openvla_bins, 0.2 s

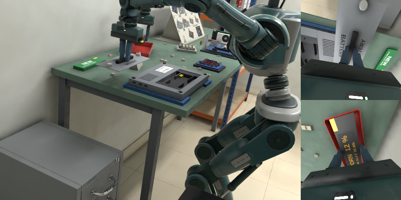R -50 -320 1705, -13 91 39, -98 -17 8, 52. L -96 -160 1254, -12 91 39, -88 -28 38, 13. Base. Camera 461, 12 -91 -39

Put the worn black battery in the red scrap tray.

130 138 143 130 127 127 97 128 128 128 128 128 128 0 128 128 128
